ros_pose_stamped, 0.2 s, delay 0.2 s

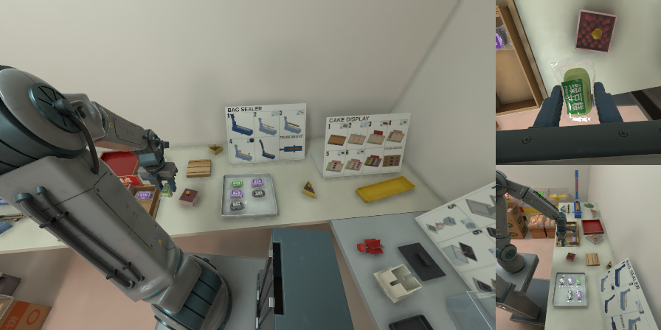R 265 -331 160, -1 0 -100, -100 -5 1, 37. Base. Head -86 46. Camera -71 70 723, 5 -70 -72, -100 -7 0
pose: {position: {x: 0.2645, y: -0.3312, z: 0.1600}, orientation: {x: 0.724, y: -0.690, z: -0.005, w: 0.004}}
gripper: {position: 0.0373}
base: {forward: 0.0000, left: 0.0000, turn_left: 0.000}
head: {pan: -1.498, tilt: 0.800}

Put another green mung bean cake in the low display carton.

pose: {position: {x: 0.3872, y: -0.3171, z: 0.1592}, orientation: {x: 0.875, y: -0.483, z: -0.002, w: 0.002}}
gripper: {position: 0.0359}
base: {forward: 0.0001, left: 0.0000, turn_left: 0.000}
